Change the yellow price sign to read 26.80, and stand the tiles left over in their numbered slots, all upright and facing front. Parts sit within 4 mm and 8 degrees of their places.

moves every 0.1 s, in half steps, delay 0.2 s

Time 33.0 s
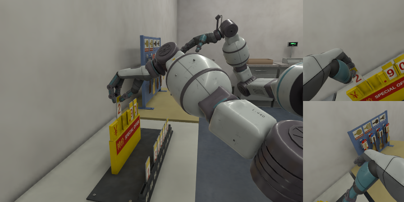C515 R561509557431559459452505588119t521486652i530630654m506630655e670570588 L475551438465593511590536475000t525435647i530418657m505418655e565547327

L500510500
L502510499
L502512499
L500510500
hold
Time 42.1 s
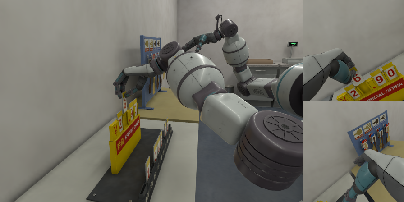C515 R561509557431559459452505588119t521486652i530630654m506630655e670570588 L479550452463592510590538478000t525434646i531417656m506417654e562547338

hold
hold
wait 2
L500502500500502500500
L500504500501506502500
L497506499502510504500
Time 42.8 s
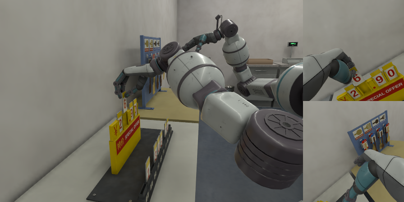C515 R561509557431559459452505588119t521486652i530630654m506630655e670570588 L479550452463592510590539478000t525434646i531417656m506417654e562546338

L496508497
L499508498
L501510502
L501512502502500499500
L500512500
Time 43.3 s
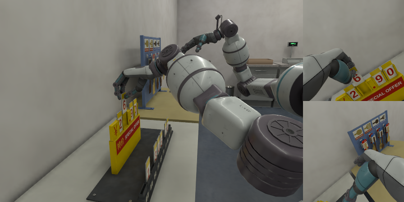C515 R561509557431559459452505588119t521486652i530630654m506630655e670570588 L479552451462592513588540474000t525434646i531417656m506417654e563549335

L500512500
hold
hold
hold
hold
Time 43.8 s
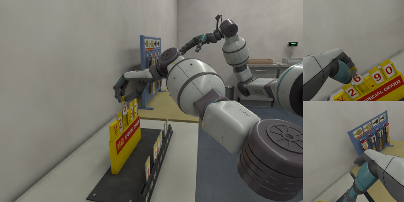C515 R561509557431559459452505588119t521486652i530630654m506630655e670570588 L479555452462592513588540475000t525434646i531417656m506417654e563551335

hold
L500510500
L500520500
L500536500
L500546500e503520492
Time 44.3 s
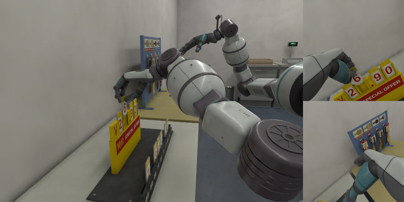C515 R561509557431559459452505588119t521486652i530630654m506630655e670570588 L479556452462592513588540474000t525434646i531417656m506417654e563552335

L500550500
L499542498
L499530498
L500520500
hold
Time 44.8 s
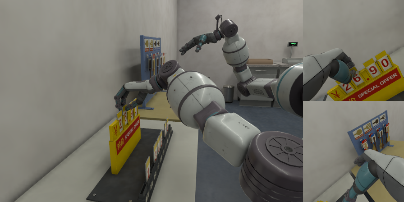C515 R561509557431559459452505588119t521486652i530630654m506630655e670570588 L479567452462592513588540474000t525434646i531417656m506417654e563557333

hold
L500502500
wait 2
Lt496521508i500492500m500491500
Lt495528509m500492499
Lt495529509i500491500m500492499
Lt498510502i500497499m500497500
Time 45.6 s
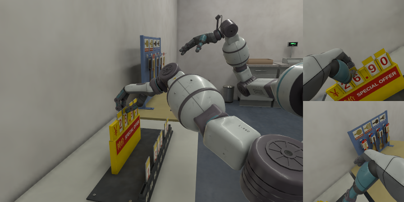C515 R561509557431559459452505588119t521486652i530630654m506630655e670570588 L479567452462592513588540474000t525435647i531416656m506415654e563558333

Lt501493498i499501499m500500501
Lt502488497m500502501
Lt502490498
hold
hold
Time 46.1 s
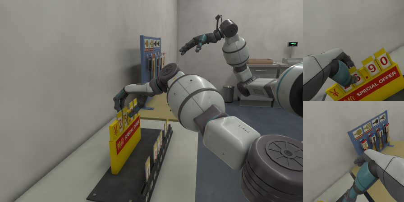C515 R561509557431559459452505588119t521486652i530630654m506630655e670570588 L479568452462592513588540474023t521453653i530410655m506409654e563558333

hold
L500490500
L500478500
L501458502
L502446508e496466511
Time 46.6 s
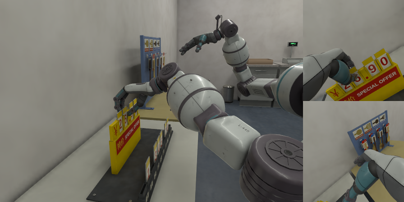C515 R561509557431559459452505588119t521486652i530630654m506630655e670570588 L479566452462592513588540474018t522448652i530410655m506410654e563557334

L507442528498498501500e491458531
L513450552498496501500e487460554
L519478578498496501500e485476572
L518500585498494501500e487486576
L515530569e490506561
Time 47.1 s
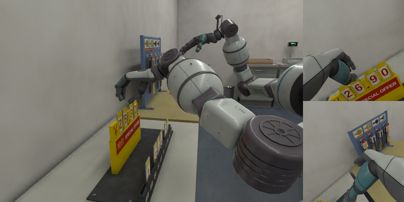C515 R561509557431559459452505588119t521486652i530630654m506630655e670570588 L481554458462592512588540476018t522448652i530410655m506410654e562550339

L511548544500496500500e496522536
L505554518e499528512
L503546505
L499534498
L500522500
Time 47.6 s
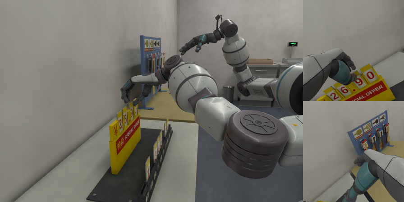C515 R561509557431559459452505588119t521486652i530630654m506630655e670570588 L483564471461592510589540478018t522448652i530410655m506410654e560553352

L500512500
hold
hold
L500498500
hold
hold
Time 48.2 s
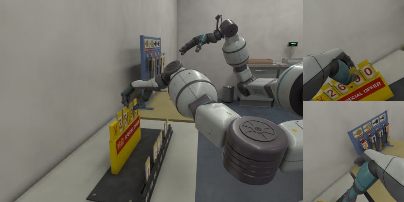C515 R561509557431559459452505588119t521486652i530630654m506630655e670570588 L483567471461592510589540478018t522448652i530410655m506410654e560555351

Lt503486493i500508499m500508500
Li501507501
Lt502489495i500507501m500506500
Lt501495498i500507500
Lt501493497i500510498m500502500
Lt502491496i500511498m500503500
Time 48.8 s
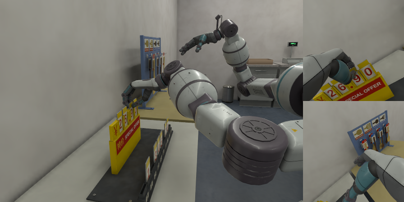C515 R561509557431559459452505588119t521486652i530630654m506630655e670570588 L483567471461592510589540478000t525437647i530417656m506417655e560555351

Lt502488495m500504500
Lt502486493m500504499
Lt502484492m500505499
Lt502484491m500505498
hold
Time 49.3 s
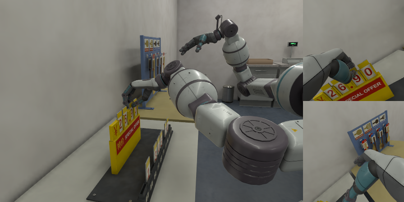C515 R561509557431559459452505588119t521486652i530630654m506630655e670570588 L483567471461592510589540478000t525435647i530418656m506418655e560555351

hold
L500490500
L500476500
L500452500
L500436500e498458510
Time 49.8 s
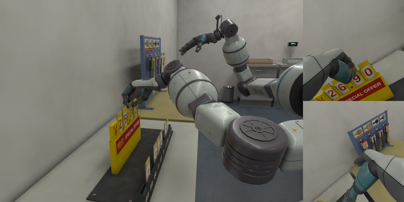C515 R561509557431559459452505588119t521486652i530630654m506630655e670570588 L483566471461592511589540478000t525435647i530418656m506418655e560555351

L500428500e499452507
L501432502
L513458504
L528478511
L548502525
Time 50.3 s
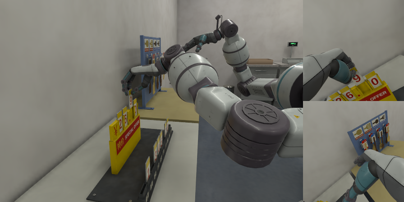C515 R561509557431559459452505588119t521486652i530630654m506630655e670570588 L484550471461592511589540478000t525435647i530418656m506418655e560546353

L565512544e498498523
L574520561
L576522571498500501500
L575528578
L573530578e500496563
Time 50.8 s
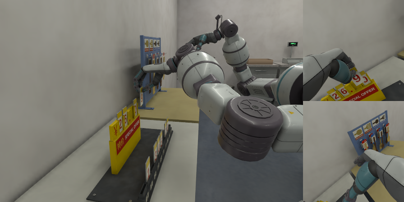C515 R561509557431559459452505588119t521486652i530630654m506630655e670570588 L500552483461591511589540478000t525435647i530418656m505418655e559545361

L572532576e504458556
L573534573e507426550
L573542569e512412546
L568556560e513432547
L560570548e507480541
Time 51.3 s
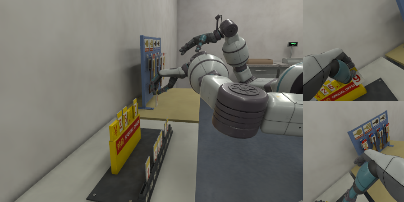C515 R561509557431559459452505588119t521486652i530630654m506630655e670570588 L516560500461591510589541478000t525435647i530418656m505418655e560539373

L553582534e501528538
L539588519e497544521
L524582508e497542513
L512572501e497536504
L506558499
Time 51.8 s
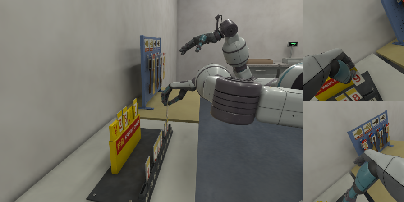C515 R561509558431559458452505588119t521486652i530630654m506630655e670570588 L529579510461591510589541478000t525435647i530418656m505418655e561535383

L502538499e498532501
L500526500e498538501
L498512501e498536496
L500506500e499532498
L500502500
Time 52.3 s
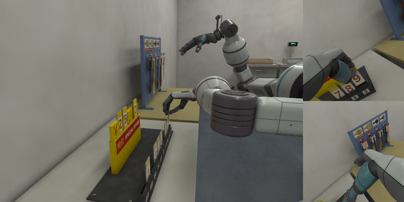C515 R561509558431559458452505588119t521486652i530630654m506630655e670570588 L531590510461592510589540478000t525435647i530418656m505418655e561546383

hold
hold
hold
L500500500502502499500
L502502499501506497500
L501504497500508496500
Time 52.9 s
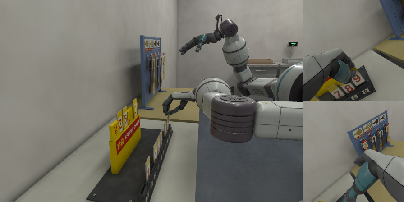C515 R561509558431559458452505588119t521486652i530630654m506630655e670570588 L531591510461592510589540478000t525435647i530418656m505418655e560549383

L499506498
L500508500
L501510502
L501512502
L500512500
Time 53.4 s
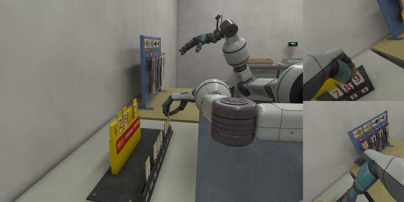C515 R561509557431559459452505588119t521486652i530630654m506630655e670570588 L531592510463592512589538475000t525435647i530418656m505418655e560550381

L500512500
L500510500
L500512500
L500512500
L500510500
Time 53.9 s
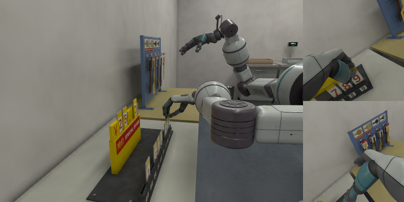C515 R561509557431559459452505588119t521486652i530630654m506630655e670570588 L531595510463592512589538475000t525435647i530418656m505418655e560552381

hold
hold
Lt496522508i500492500m500491500
L500502500t495528509m500492499
Lt495529508i500491500m500492499
Lt498509502i500496500m500497500
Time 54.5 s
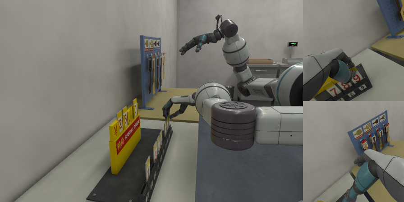C515 R561509557431559459452505588119t521486652i530630654m506630655e670570588 L531596510463592512589539475000t525436648i530417656m505416655e560553381

Lt501492498i500500499m500500501
Lt502487497
Lt502490497
Lt501494498i499500499
hold
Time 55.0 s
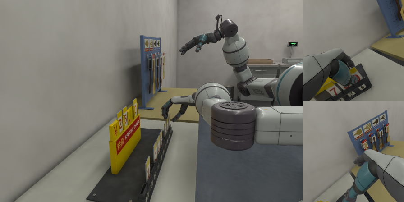C515 R561509557431559459452505588119t521486652i530630654m506630655e670570588 L531597510463592512589538475021t522451653i530410655m505410655e560553381

hold
hold
L500490500
L500476500e499480498
L498454496e499468498
L497440490e498464487
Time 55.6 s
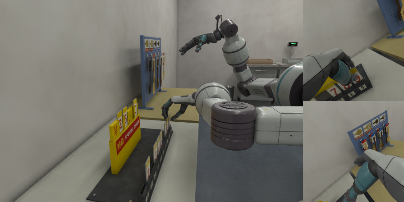C515 R561509557431559459452505588119t521486652i530630654m506630655e670570588 L531595510463592512589538475017t522448652i529410655m505410655e560551381

L493448468500498500500e497472472
L488472445498496501500e495484455
L483504435498494501500e494500445
L485530443500494500500e496514453
L489548465
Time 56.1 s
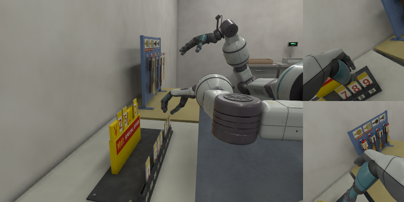C515 R561509558431559458452505588119t521486652i530630654m506630655e670570588 L529585502463592511589539476017t522447652i529410655m505410655e560546376

L495550487
L500542500
L501526502
L500512500
hold
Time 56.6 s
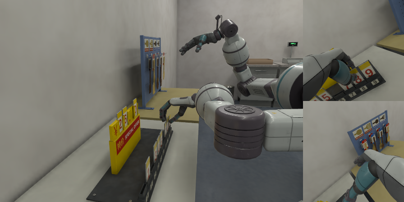C515 R561509558431559458452505588119t521486652i530630654m506630655e670570588 L527595496463592510590539478017t522447652i529410655m505410655e559552369

hold
hold
Lt503486494i500508500m500508499
Li501507501m500508500
Li501507501
Lt501495498i500507501
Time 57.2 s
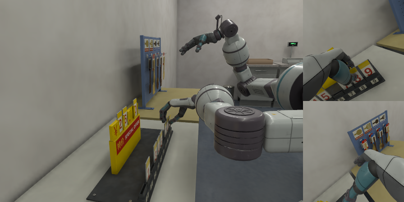C515 R561509558431559459452505588119t521486652i530630654m506630655e670570588 L527596496463592510590539478006t524440649i529414655m505414654e559553369

Lt501493497i500507500m501503499
Lt502491495i500509499m501504498
Lt502489494i500510498
Lt502487492m500504498
Lt502485491
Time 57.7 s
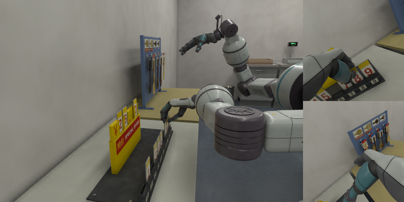C515 R561509557431559459452505588119t521486652i530630654m506630655e670570588 L527596496463592510590539478000t525436647i531418657m506418654e559553369

Lt502484491
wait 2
L500490500
L500476500e499480498
L500452500e499466498
L496432500e500458500
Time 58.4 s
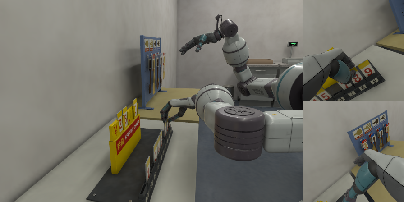C515 R561509557431559459452505588119t521486652i530630654m506630655e670570588 L527595496463592510590539478000t525435646i531418657m506418654e559551369

L486414498e501452497
L470406493e502450490
L452408484e503452483
L439418472e503460470
L432432458e503470461
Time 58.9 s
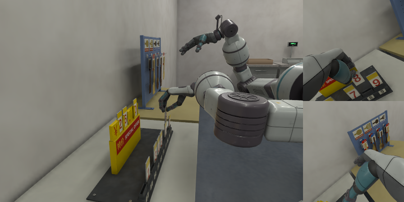C515 R561509558431559458452505588119t521486652i530630654m506630655e670570588 L523576495463592510590539478000t525435646i531418657m506418654e559540367

L428438451500500500500e503474453
L427444445e504478451
L426448443e505478453
L424452442
L423454445
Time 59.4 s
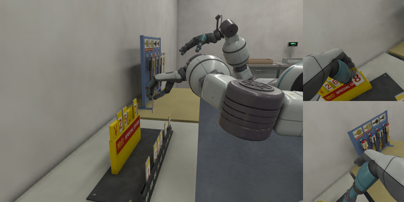C515 R561509557431559458452505588119t521486652i530630654m506630655e670570588 L508561485463592510590538478000t525435646i531418657m506418654e560534359

L429458453
L437466464e504486482
L447476480
L459486489
L478504496
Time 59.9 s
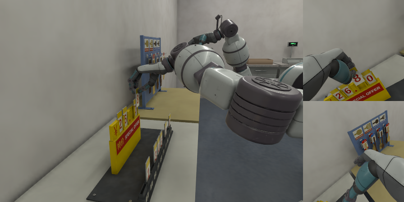C515 R561508557431559459452505588119t521486652i530630654m506630655e670570588 L488549472463592510590538478000t525435646i531418657m506418654e561529350

L491510500
L498512501
hold
hold
hold
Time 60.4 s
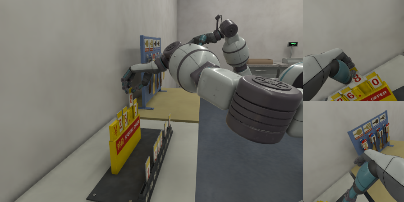C515 R561509557431559458452505588119t521486652i530630654m506630655e670570588 L484550471463592510590538478000t525435646i531418657m506418654e561531351

L500502500502502499500
L497504499504506498500
L496506497505508497500
L496506497
L499508498
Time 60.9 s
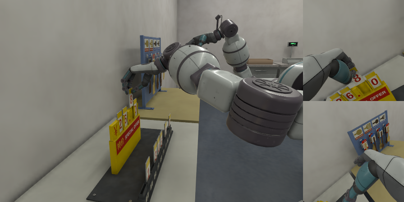C515 R561509558431559458452505588119t521486652i530630654m506630655e670570588 L483551471464592513589538476000t525435646i531418657m506418654e561533349

L500510500
L500512500
L500512500
L500510500
hold
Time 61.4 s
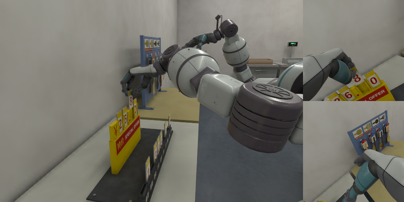C515 R561509558431559458452505588119t521486652i530630654m506630655e670570588 L483553471464592514589538475000t525435646i531418657m506418654e561535348

hold
hold
L500508500
L500520500e499504498
L500538500e498512496
L500546500
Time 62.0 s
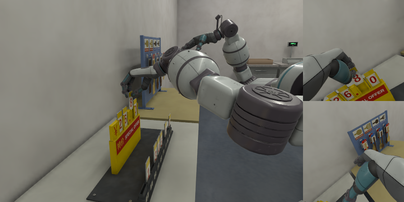C515 R561509557431559459452505588119t521486652i530630654m506630655e670570588 L483556471464592514589538475000t525435646i531418657m506418654e561536348

L502548499
L502542499
L501530502
L501520502
hold
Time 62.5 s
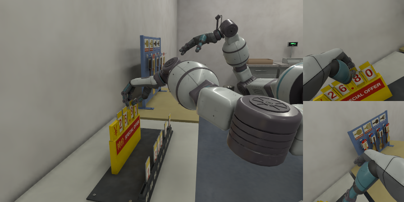C515 R561509557431559459452505588119t521486652i530630654m506630655e670570588 L483566471464592514589538476000t525435646i531418657m506418654e560542347

hold
hold
Lt497515506i500492500m500492499
Lt496523508
Lt495528508i500491500m501493498
Lt498510503i500496499m500495500
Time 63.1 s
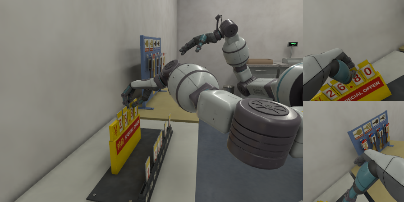C515 R561509557431559459452505588119t521486652i530630654m506630655e670570588 L484567471464592514589538476005t524440649i531415657m506414653e560542347

Lt501495499i500500499m500499502
Lt502489498i499501499m499501502
Lt501492498i499501499
hold
hold
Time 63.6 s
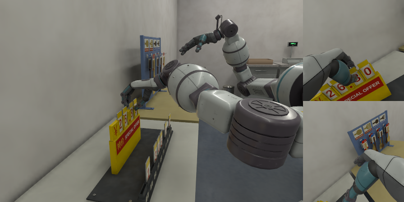C515 R561509557431559459452505588119t521486652i530630654m506630655e670570588 L484567471464592514589538475019t522449652i530410655m506409654e560542347

Lt500499500
hold
hold
hold
hold
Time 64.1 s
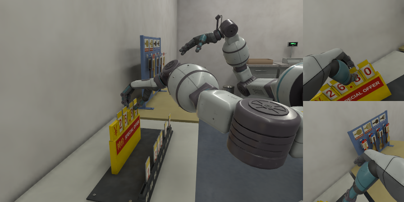C515 R561509557431559459452505588119t521486652i530630654m506630655e670570588 L484567471464592514589538475017t522448652i530410655m506410654e560542347

hold
L500488500
L500474500e501480502
L504446498e503464501
L512426496e504454503
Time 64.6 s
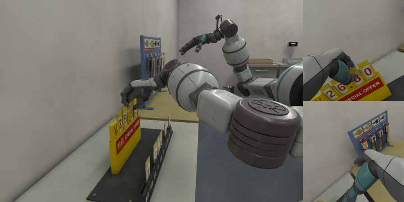C515 R561509557431559459452505588119t521486652i530630654m506630655e670570588 L484565471464592514589538475017t522448652i530410655m506410654e560541347

L532416493e506450495
L548424489
L555444486
L549462486
L536480491
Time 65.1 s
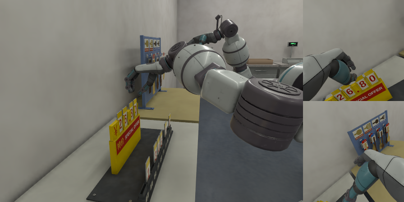C515 R561509558431559458452505588119t521486652i530630654m506630655e670570588 L490548469464592514589538475017t522447652i530410655m506410654e562532346

L522488495
L511496499
hold
hold
hold
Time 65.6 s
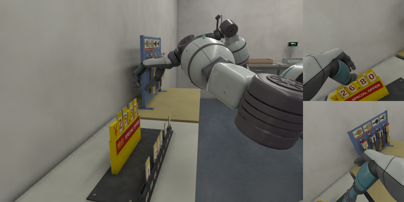C515 R561509558431559458452505588119t521486652i530630654m506630655e670570588 L497544468464592514589538476017t522447652i530410655m506410654e563529342

hold
hold
hold
hold
hold
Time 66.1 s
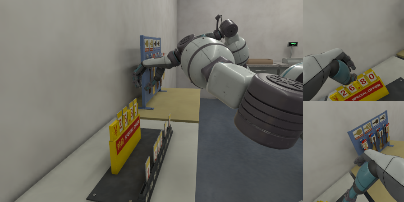C515 R561509557431559459452505588119t521486652i530630654m506630655e670570588 L497544468464592514589538475017t522447652i530410655m506410654e563529343

hold
hold
hold
hold
hold
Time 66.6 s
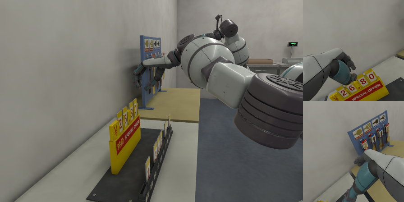C515 R561509557431559459452505588119t521486652i530630654m506630655e670570588 L497544468464592514589538475017t522447652i530410655m506410654e563529343

done
